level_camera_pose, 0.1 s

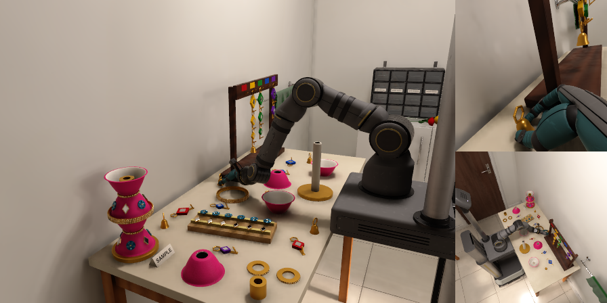R -37 521 1231, -82 52 24, 29 0 96, 7, tips 13 26 104, 13 54 105, 5 37 61. Base. Camera 537, -1 31 95, 100 3 0
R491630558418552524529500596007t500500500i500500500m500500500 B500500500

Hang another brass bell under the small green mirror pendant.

R491626557419552527533503594000t501509497i501491497m500500497
